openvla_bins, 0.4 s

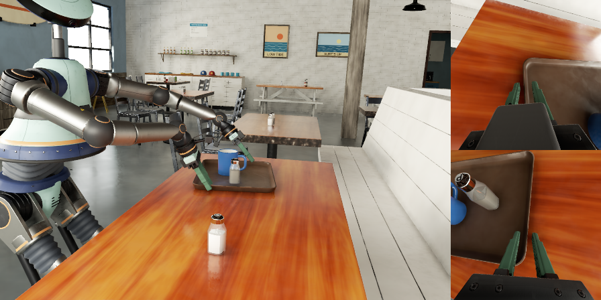R -59 120 1455, 45 81 36, -5 43 -90, 26. L 116 42 1843, 62 78 -5, -3 -4 -100, 25. Camera 439, 3 -98 -20

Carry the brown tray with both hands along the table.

122 113 123 128 128 128 81 121 113 128 128 128 128 81
